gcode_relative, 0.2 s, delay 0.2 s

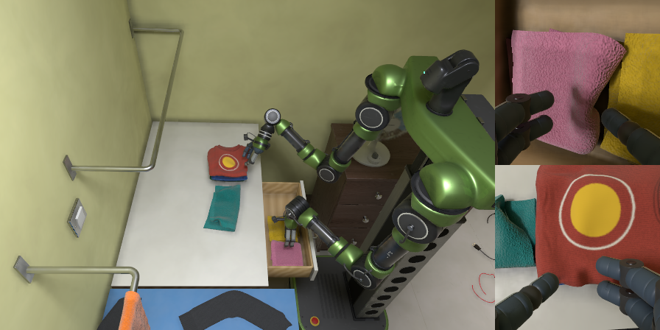R 515 -387 902, 47 0 -88, 0 -100 0, 32, tips 0 -25 145, 12 24 146, -12 24 146. L 335 -59 731, 4 33 -94, -1 -94 -33, 41, tips 0 29 145, 12 -28 147, -12 -28 146. Base. Camera 596 730 2075, -5 -68 -73, -100 3 5

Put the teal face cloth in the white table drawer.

T1 G91 G1 X0.0 Y0.0 Z0.0 A0.0 B0.0 C0.0 S32.3
T2 G91 G1 X-0.1 Y1.7 Z13.4 A-2.3 B-0.9 C-0.5 S40.3
